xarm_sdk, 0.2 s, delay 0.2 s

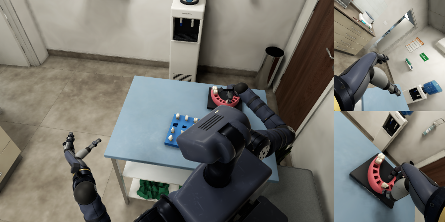R 447 -640 945, 4 -6 -100, 76 -64 7, 25, tips 16 18 124, 15 74 125, 7 44 68, -10 40 60, -22 40 54. L 510 217 1229, 58 -81 -5, -81 -58 5, 96, tips 15 12 123, 21 -106 124, 4 -106 125, -13 -107 122, -28 -104 102. Base. Camera -101 321 1997, 50 -43 -75, -64 -77 1
right.set_servo_cartesian([446.9, -639.7, 944.9, 176.0, 1.3, 49.9])
right.set_gripper_position(225)
right.move_thumb(15.6, 18.5, 124.0)
right.move_index(15.2, 74.0, 125.0)
right.move_middle(6.7, 43.7, 67.7)
right.move_ring(-9.9, 40.4, 59.5)
right.move_little(-21.7, 39.6, 53.5)
left.set_servo_cartesian([510.1, 216.9, 1228.6, 136.1, -86.0, -10.5])
left.set_gripper_position(850)
left.move_thumb(15.1, 12.0, 123.1)
left.move_index(21.1, -105.6, 124.2)
left.move_middle(4.0, -106.2, 125.3)
left.move_ring(-12.6, -106.9, 121.5)
left.move_little(-28.2, -104.4, 102.2)
base.move(0.0, 0.0, 0.0)

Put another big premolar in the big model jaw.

right.set_servo_cartesian([476.3, -567.6, 966.8, 175.2, -2.0, 46.6])
right.set_gripper_position(242)
right.move_thumb(15.4, 17.9, 124.0)
right.move_index(15.3, 75.7, 124.9)
right.move_middle(6.7, 43.7, 73.7)
right.move_ring(-9.9, 42.0, 64.6)
right.move_little(-20.8, 39.2, 59.7)
left.set_servo_cartesian([510.3, 217.1, 1228.4, 135.8, -86.0, -10.3])
